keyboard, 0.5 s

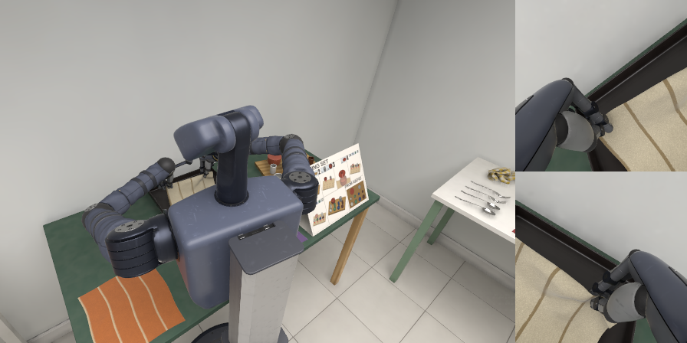R -202 873 1129, -16 98 -14, -67 0 74, 0, tips 15 39 125, 24 48 125, 7 49 125, -10 43 56, -22 42 51. L -342 866 1020, 7 100 7, 54 2 -84, 0, tips 11 -48 120, 20 -41 122, 3 -58 124, -12 -47 122, -28 -49 110. Base. Camera 1760, 4 59 80, 100 -7 0

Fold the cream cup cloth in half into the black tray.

R> a13 f15 w16 L> a13 f15 w17
